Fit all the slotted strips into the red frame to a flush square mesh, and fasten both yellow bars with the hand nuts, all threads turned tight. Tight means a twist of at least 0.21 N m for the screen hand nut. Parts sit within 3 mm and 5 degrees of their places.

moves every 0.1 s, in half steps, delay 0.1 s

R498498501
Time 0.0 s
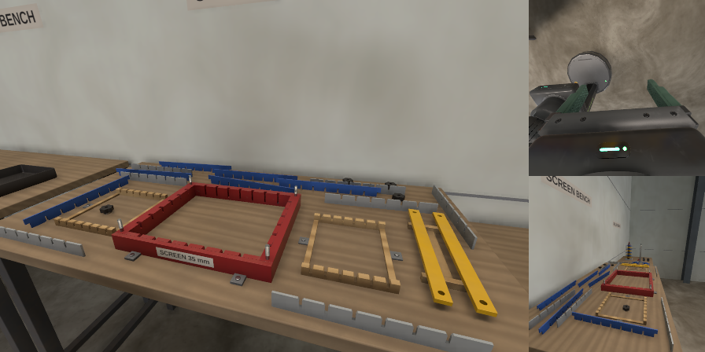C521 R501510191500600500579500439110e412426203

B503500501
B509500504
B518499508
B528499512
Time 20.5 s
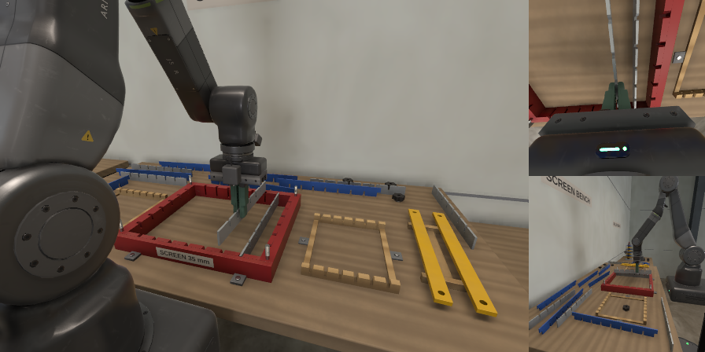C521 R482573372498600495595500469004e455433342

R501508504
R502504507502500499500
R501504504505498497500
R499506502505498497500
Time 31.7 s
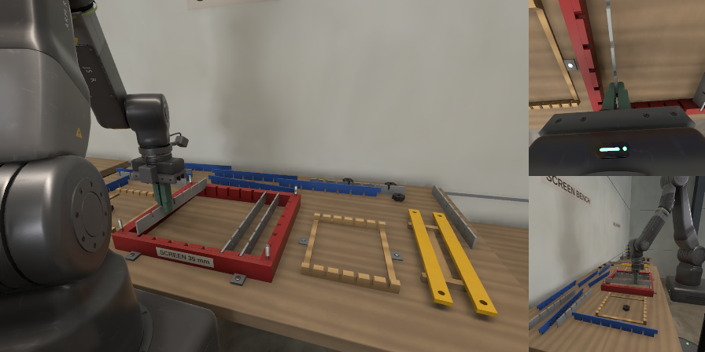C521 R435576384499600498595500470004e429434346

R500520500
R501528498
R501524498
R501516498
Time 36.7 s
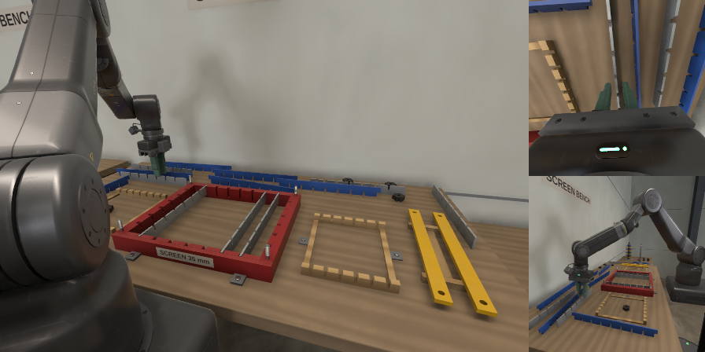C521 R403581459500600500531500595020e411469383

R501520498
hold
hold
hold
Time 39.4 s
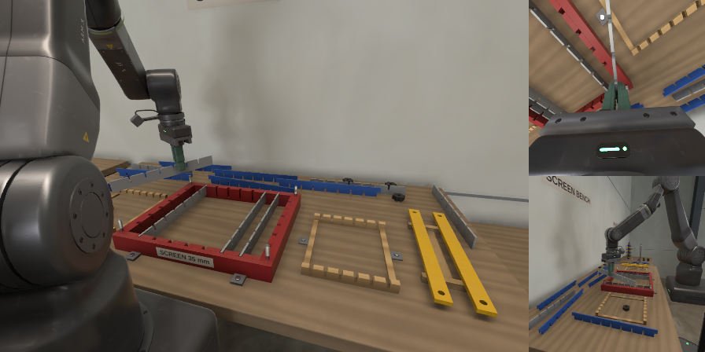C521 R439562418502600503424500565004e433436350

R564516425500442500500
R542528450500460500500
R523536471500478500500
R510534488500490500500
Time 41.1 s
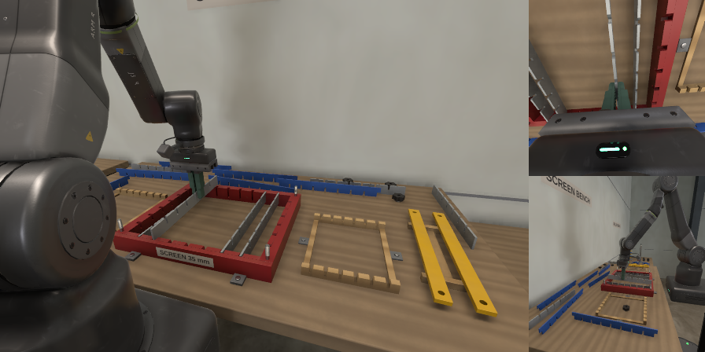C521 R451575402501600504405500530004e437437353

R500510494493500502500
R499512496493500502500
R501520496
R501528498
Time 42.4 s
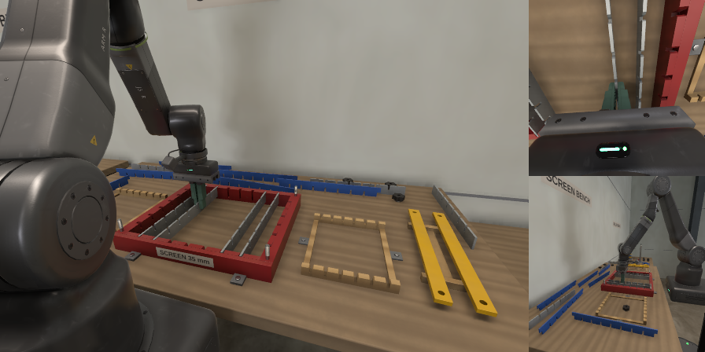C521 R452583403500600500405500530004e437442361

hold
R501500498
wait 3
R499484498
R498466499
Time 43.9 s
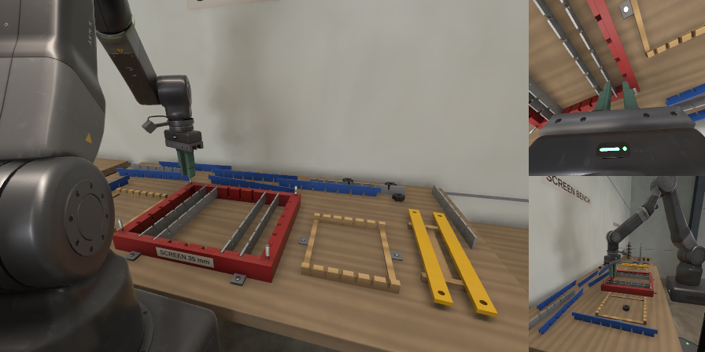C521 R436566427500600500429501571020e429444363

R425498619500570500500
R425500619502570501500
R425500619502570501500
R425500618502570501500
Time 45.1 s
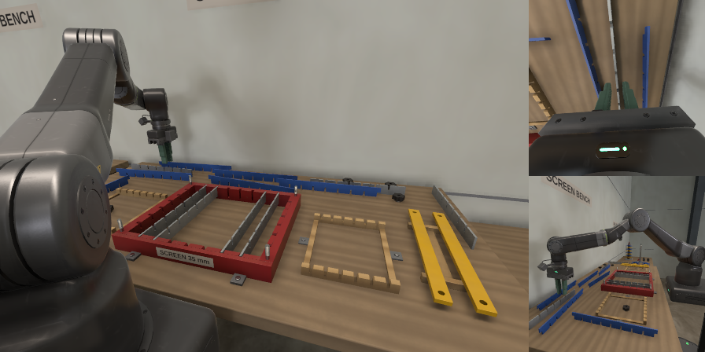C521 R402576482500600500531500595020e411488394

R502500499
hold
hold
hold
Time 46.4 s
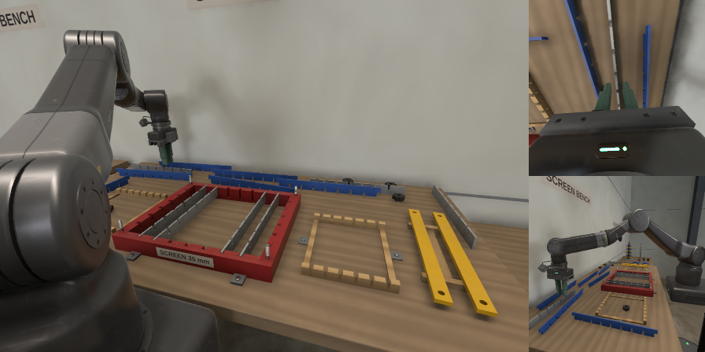C521 R402577482500600500531500595020e411489395

R501530498
R501530498
R501524498
R501512496
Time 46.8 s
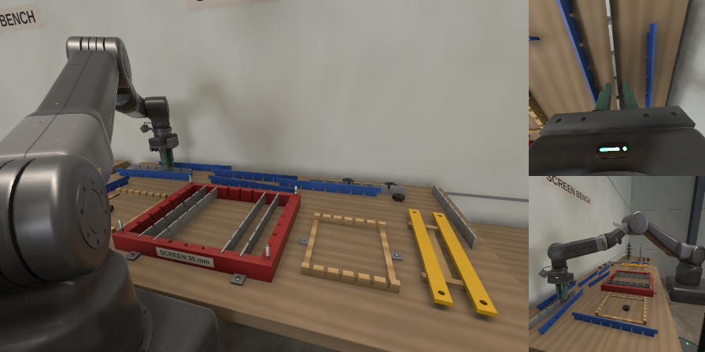C521 R402583482500600500531500595020e411492396

hold
hold
R502498499499500502480
hold
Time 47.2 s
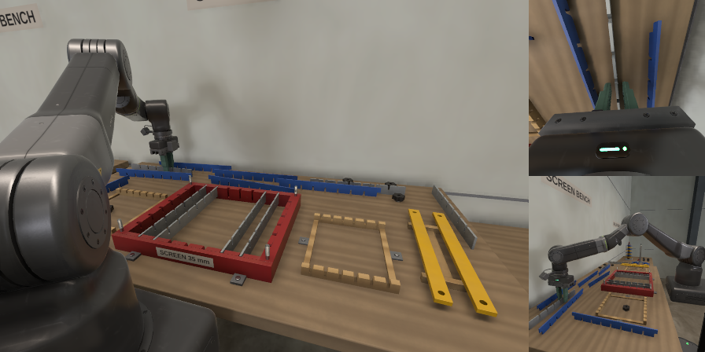C521 R402585482500600500531500595020e411492396

hold
hold
hold
hold
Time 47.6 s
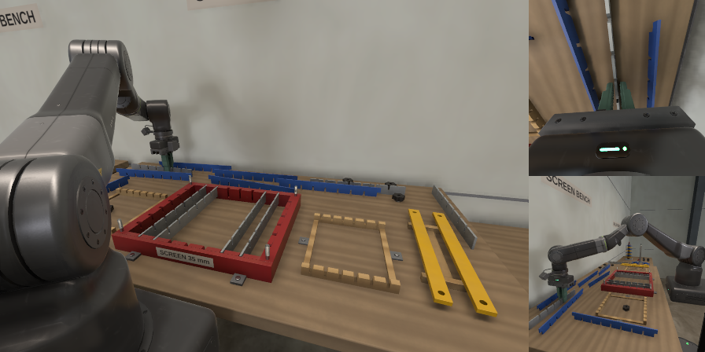C521 R402585482500600499531501595004e411493396

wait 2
R501484498
R501466498
R501438498
R504418493502498501500
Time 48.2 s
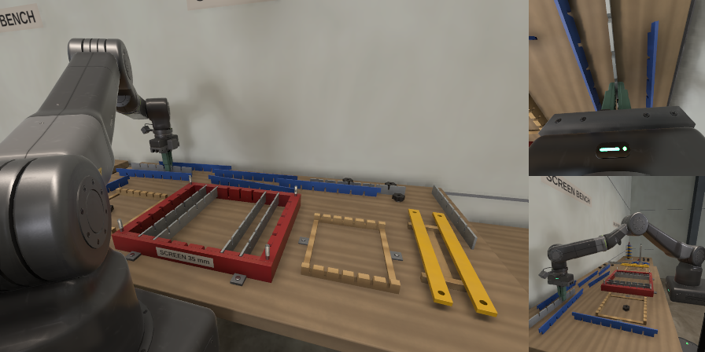C521 R402580482500600499531501595004e411490395

R512414481502492501500
R525422464500482500500
R545446438500468500500
R561470416500456500500
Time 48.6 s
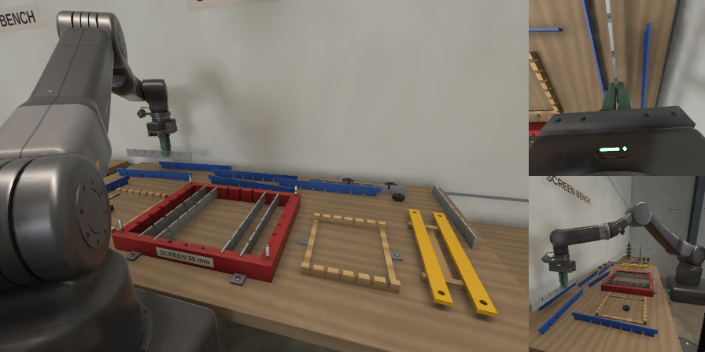C521 R406564477500600500521500598004e415474387

R572486398501446498500
R576492393501442498500
R581496390499442498500
R581496390499442498500
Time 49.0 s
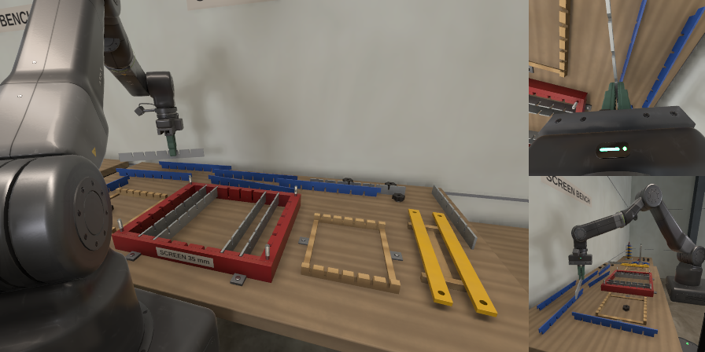C521 R421562456501600501481499598004e423454374

R581496390500440500500
R579496390500440500500
R579496390501442498500
R579496390501442498500
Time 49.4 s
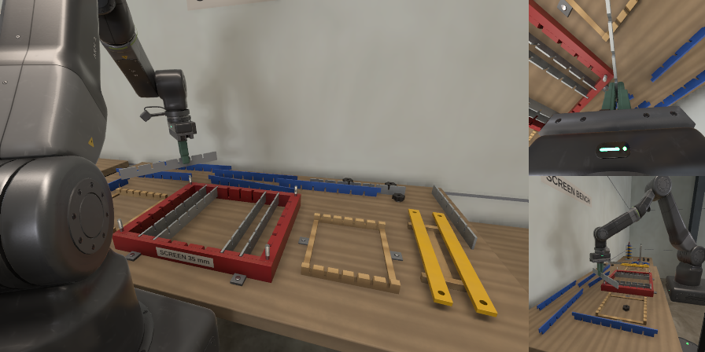C521 R438562433502600502440500580004e432442359

R578498392500440500500
R576500393500442500500
R568506405500450500500
R554516422500458500500
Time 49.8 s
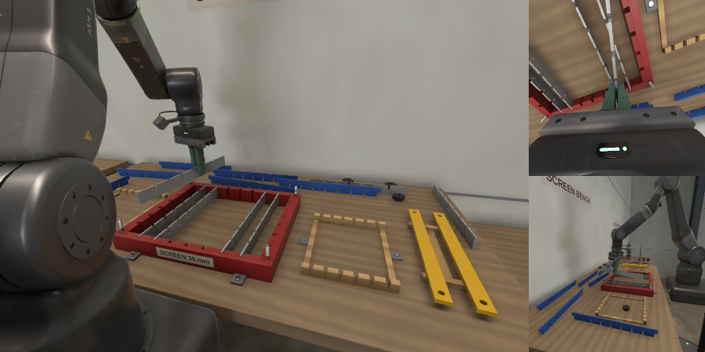C521 R454562410501600504412499548004e439434347

R536530448498472499500
R521536471499484498500
R508532488
R501522496
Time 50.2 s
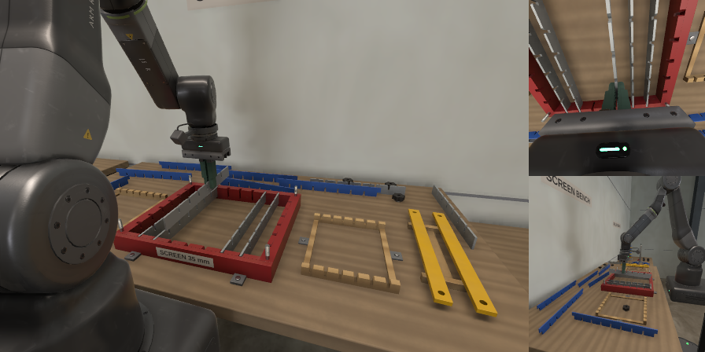C521 R461569400502600504405500530004e442435348

hold
hold
R501498498
hold
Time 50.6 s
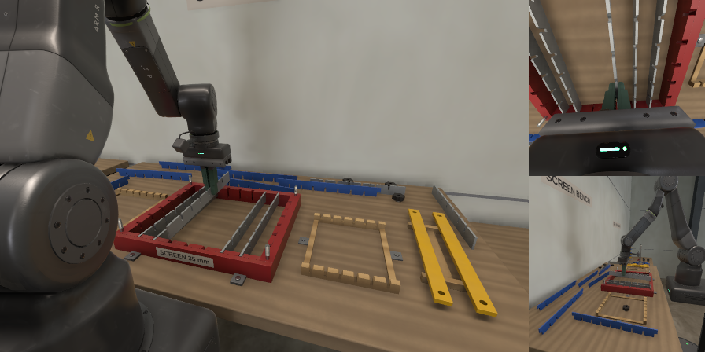C521 R461571400502600504405500530004e442435350

hold
R499500498
R501506498
R500510500
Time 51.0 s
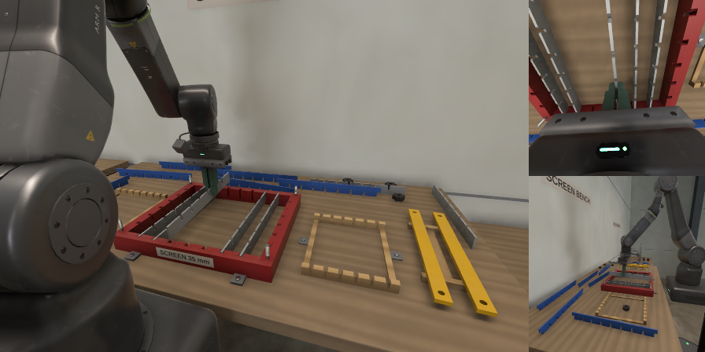C521 R461572400502600504405500531004e442436351

R501512498499500502500
R498508493
R497504489
R497502491496500501500
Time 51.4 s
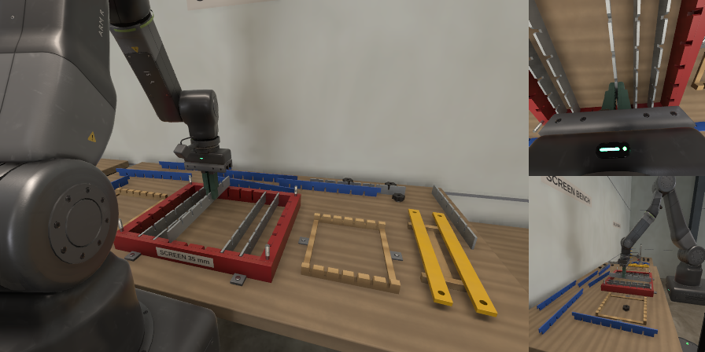C521 R461574400501600504405500531004e442437352

R500506494493500502500
R499510496493500502500
R499512496493500502500
R501520498
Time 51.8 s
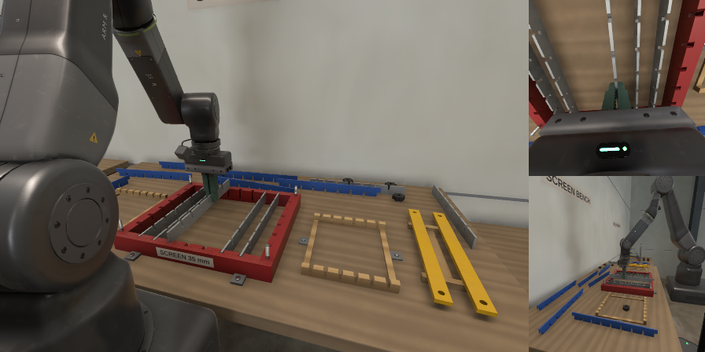C521 R461577400500600500405500530004e443439355

R501528498
R501526498
R501516498
R501508496
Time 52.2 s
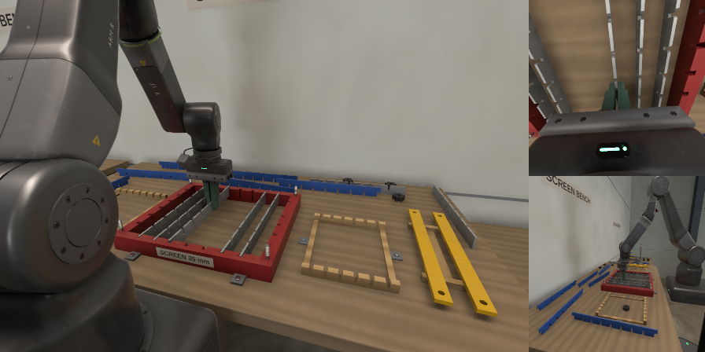C521 R461582400500600500405500530004e443442360

R501506496
hold
hold
R501502498500500500511
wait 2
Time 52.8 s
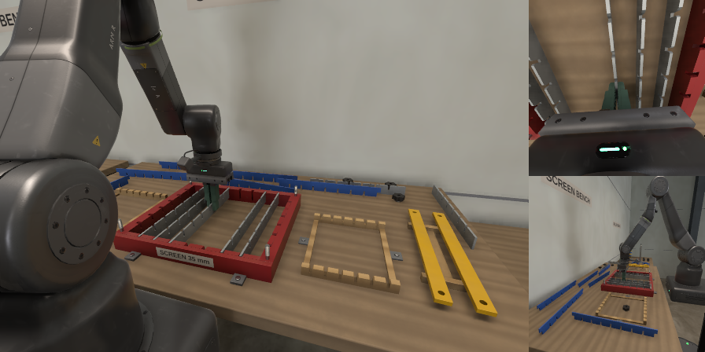C521 R461583400500600500405500530004e443442361

hold
hold
hold
hold
hold
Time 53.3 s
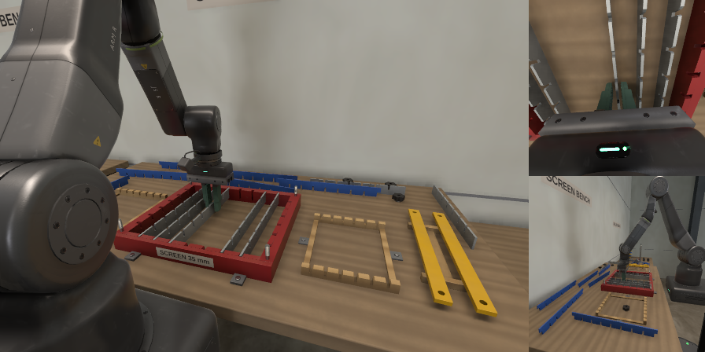C521 R461583400500600500405500530015e443442361

hold
hold
R499500498
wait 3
R501484498
R501466498
R506444500501502498500
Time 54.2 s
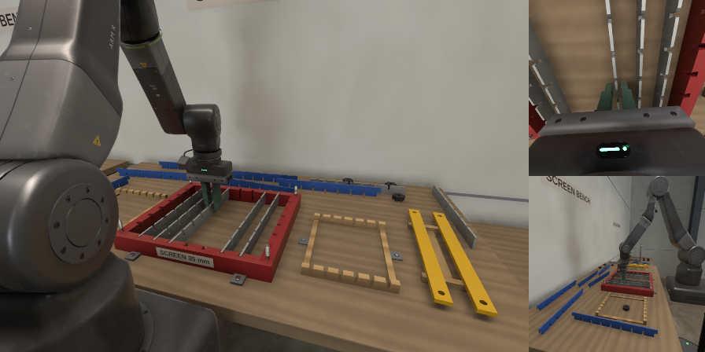C521 R461580400500600500405500530015e443440358

R520430504500508500500
R547436512500518500500
R578452519500530500500
R607474528500540500500
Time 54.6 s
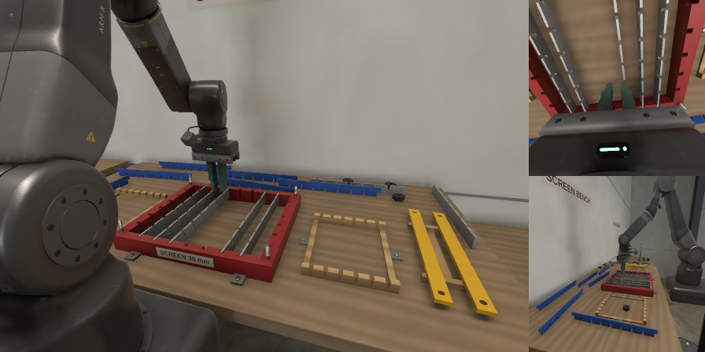C521 R470567402500600500409500542015e447436350

R626492533500548500500
R634500534500552500500
R636500534501552498500
R636500534501552498500
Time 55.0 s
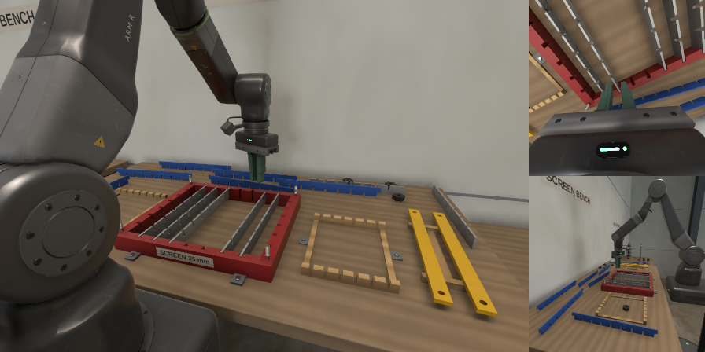C521 R498566410499600500431500572015e461442356

R636500534501554498500
R636500534501554498500
R633500536500552500500
R633500536500552500500
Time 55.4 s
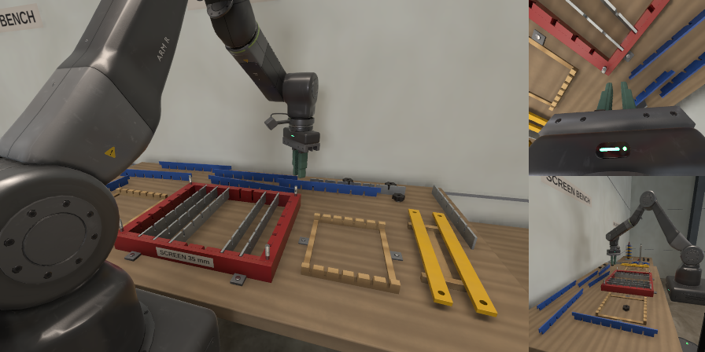C521 R528566417499600500465500594015e477452363

R633498536501552498500
R634498534501552498500
R631500535501550498500
R626506533501548498500
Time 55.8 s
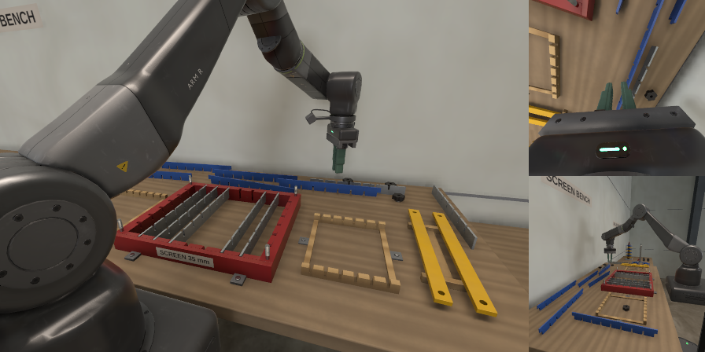C521 R557567425499600500503500600015e494469369

R614512530501544498500
R587526524501534498500
R556536517501524498500
R527536508501512498500
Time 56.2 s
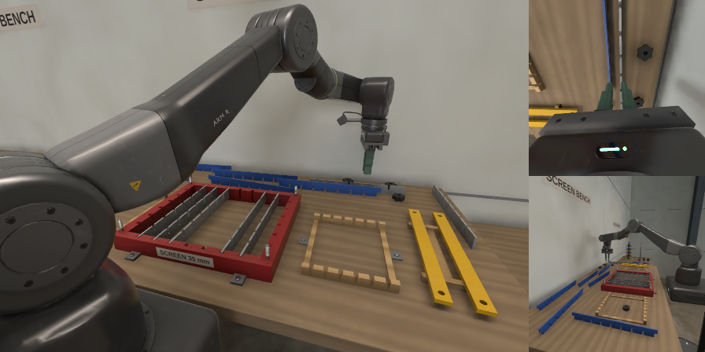C521 R577572430499600499529501596015e506490374

R508528502
R498514499
hold
R498498499
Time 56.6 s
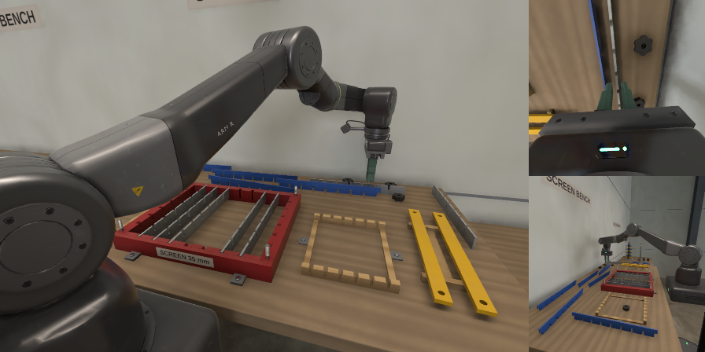C521 R578576430500600500530500595015e507493375

hold
R496498499500500500504
R496498499
R498500499
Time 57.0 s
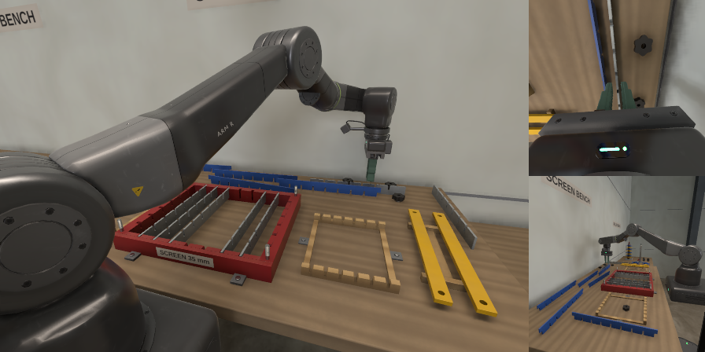C521 R578576430500600500530500595019e507493375

R498508499
R498518499
R498526499
R498530499
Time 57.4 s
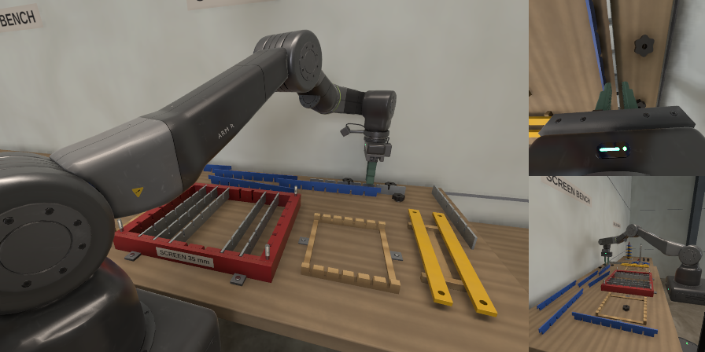C521 R578580430500600500530501595019e508495376

R498524499
R498518499
hold
R496502499
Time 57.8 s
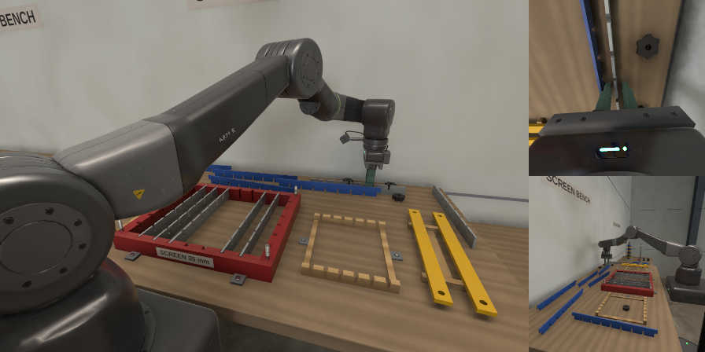C521 R578585430500600500530501595019e508498376

hold
R499498498500500500481
R499498498
hold
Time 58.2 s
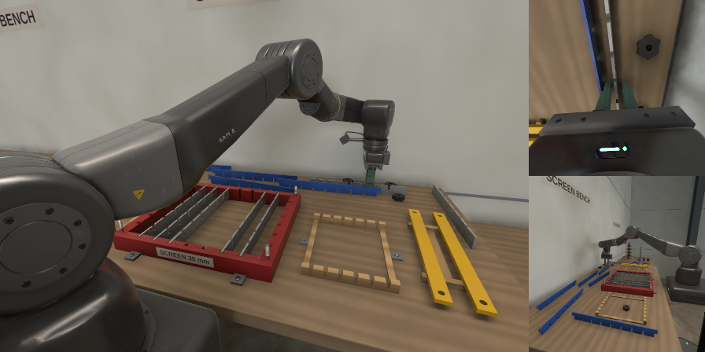C521 R578585430500600499530501595019e508498376

hold
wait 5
R496496499
hold
R496494501
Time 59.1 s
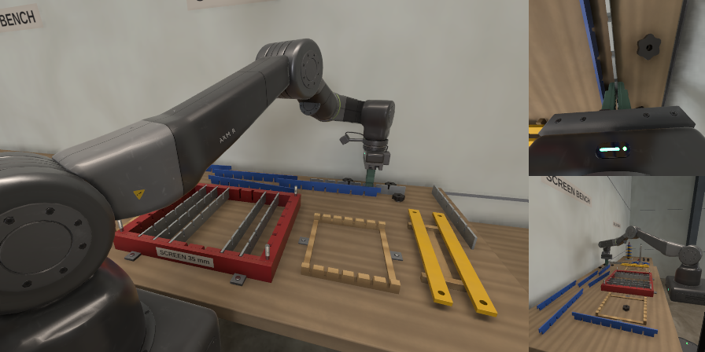C521 R578585430500600499530501595004e508498376

hold
R496496499
hold
R499494498
R499480498
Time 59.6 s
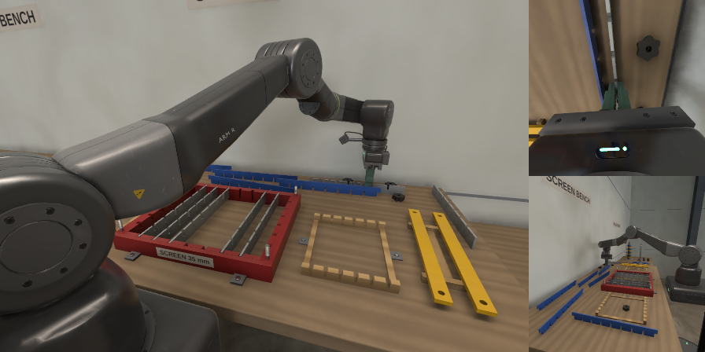C521 R578585431500600499530501595004e508497376

R497462497
R494434498
R490412497502498501500
R471410491502488501500
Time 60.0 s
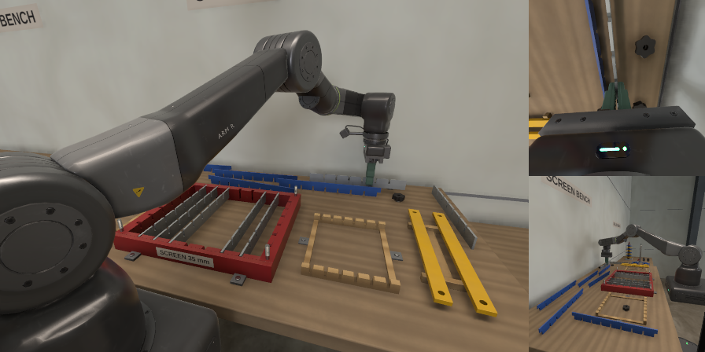C521 R577575431500600500530500595004e506491375

R445426482500478500500
R412452472499464498500
R386476464500454500500
R368490459500448500500
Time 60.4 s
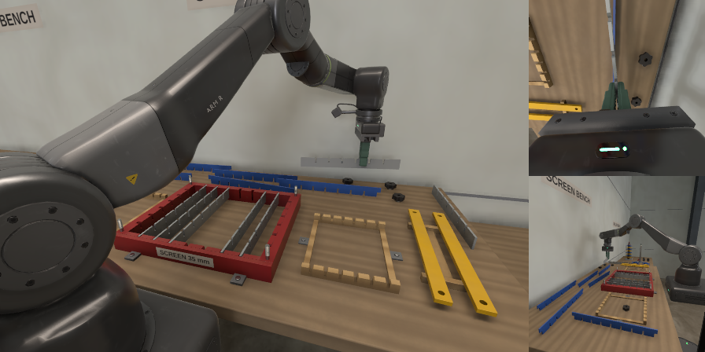C521 R564563426501600500510500600004e494468369

R363494455500444500500
R361496454500442500500
R361496454500444500500
R361498454498444499500
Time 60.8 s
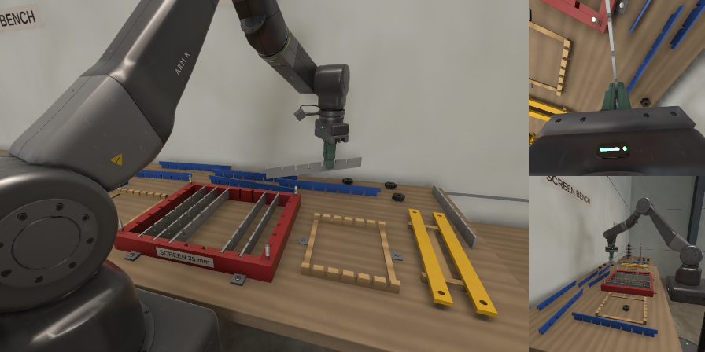C521 R535562417502600501468499595004e477450360

R363498455498444499500
R363498457499444502500
R363496457499444502500
R363496455500444500500
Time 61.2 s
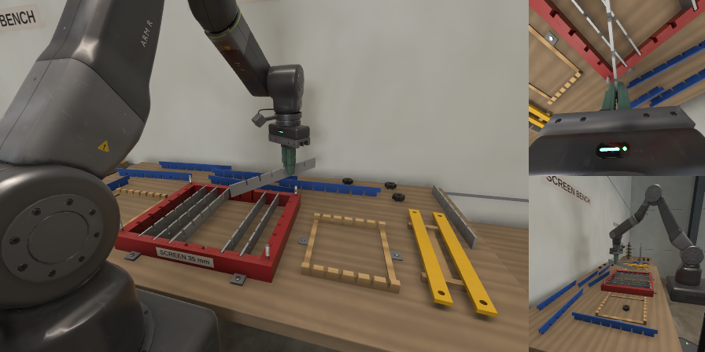C521 R505562408503600502432500573004e461439352

R365498456502444501500
R376506461501450502500
R393514466499458502500
R426528476498470501500
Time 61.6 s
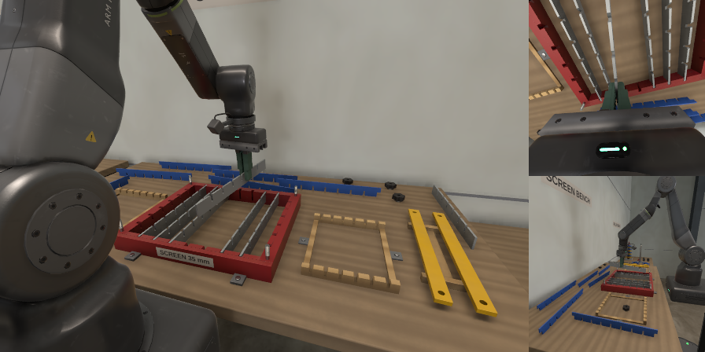C521 R478563400502600504409500541004e448433344

R458536487499482502500
R483536495499492502500
R494524498
R499512498
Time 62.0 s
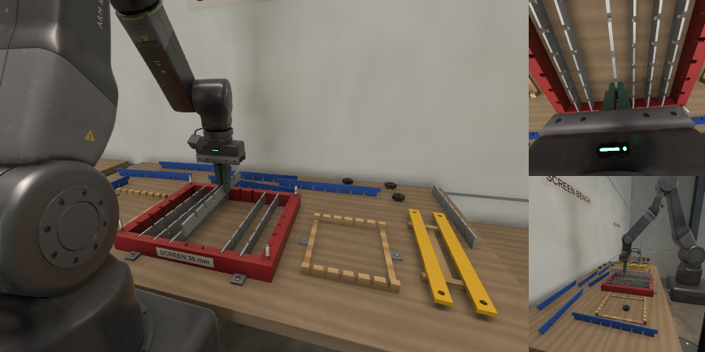C521 R470570397501600504405500530004e446435349

R501502498
hold
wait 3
R501498498
hold
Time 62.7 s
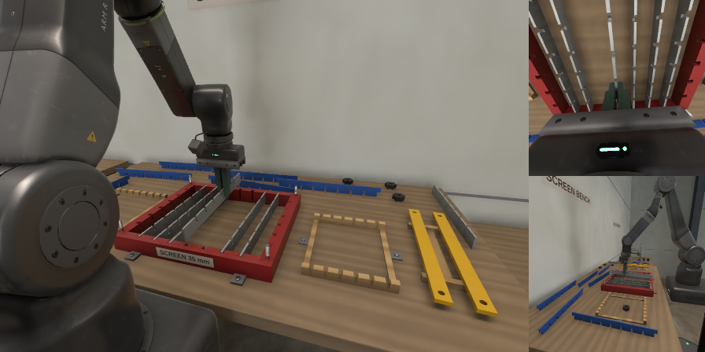C521 R470571397501600504405500530004e447435349

R502498499
R501498498
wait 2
R501502498
R501506498
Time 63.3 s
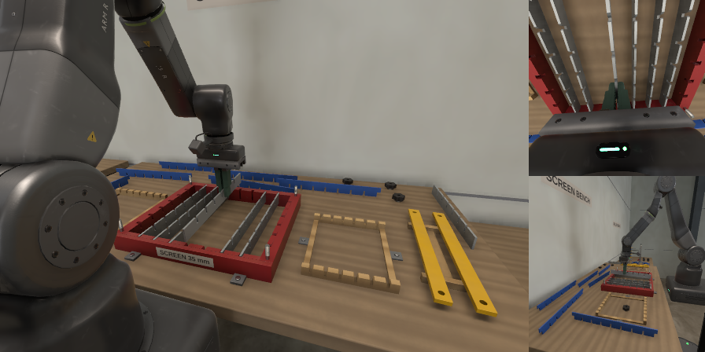C521 R470572397501600504405500530004e447436350

R501510498
R499512496
R498508493
R497502489
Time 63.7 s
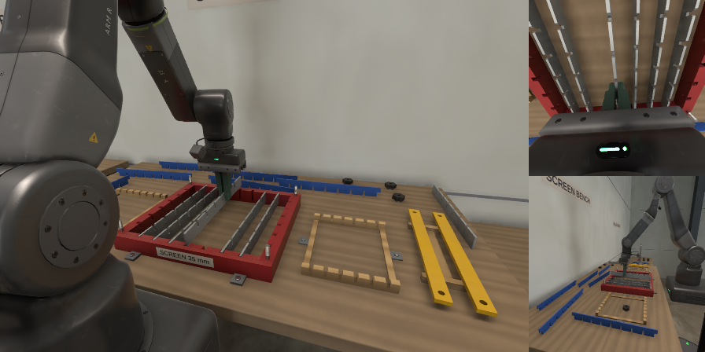C521 R470575397501600504405500530004e447437352

R497502491496500501500
R498508493493500502500
R500510494493500502500
R499512496493500502500
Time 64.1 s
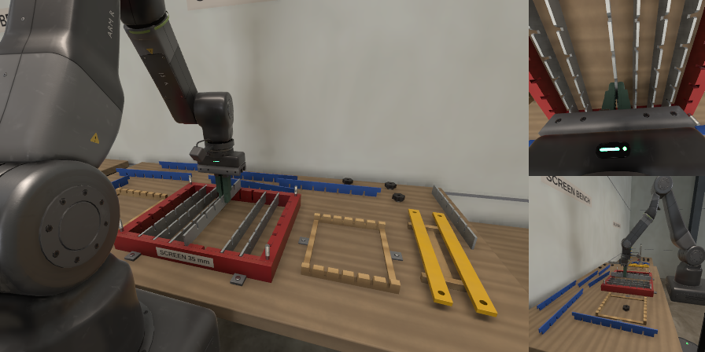C521 R470576397500600501405500530004e447438354

R499520496
R499528498
R499526498
R499518498
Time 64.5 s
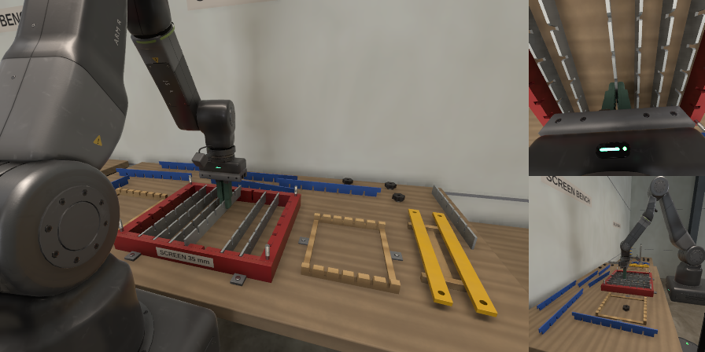C521 R470581397500600499405500530004e448441359

R499512498
R499508498
hold
hold
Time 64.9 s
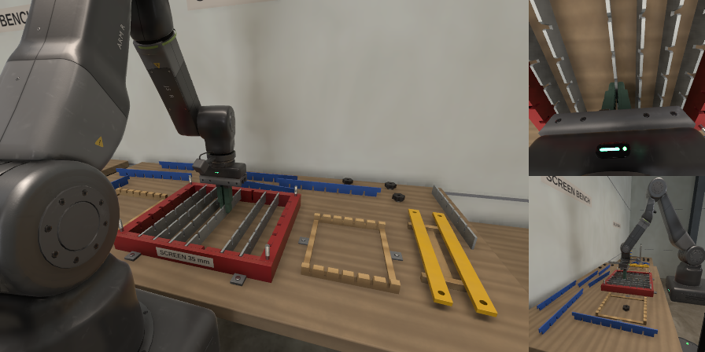C521 R470583397500600500405500530004e448442360

R499502498500500500513
hold
hold
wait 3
R501498498
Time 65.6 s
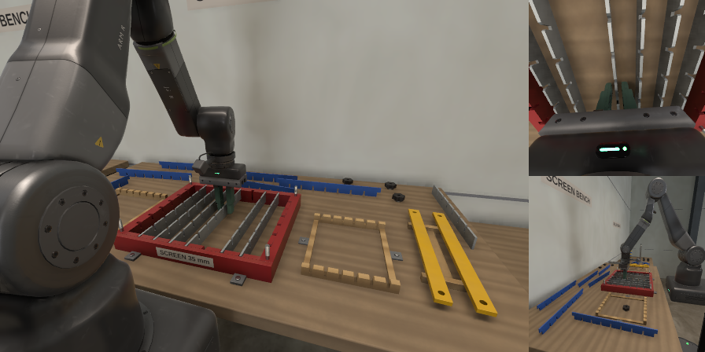C521 R470584397500600500405500530017e448442360

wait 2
R501484498
R501468498
R505446497500504500500
R516432496500510500500
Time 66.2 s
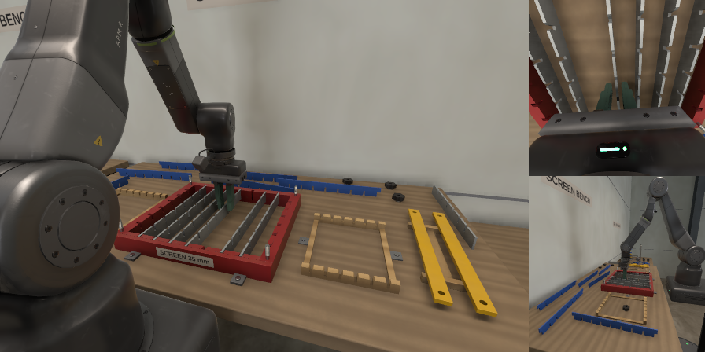C521 R470579397500600500405500530017e448439355

R542436494500526500500
R570450490500544500500
R600472488500564500500
R619488485500576500500
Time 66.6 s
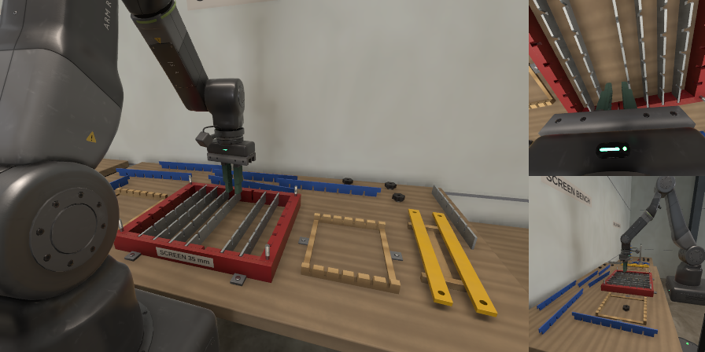C521 R481567395500600500415500553017e454435347

R630498483498582499500
R634500484498586499500
R634500484500586500500
R634500484501586498500
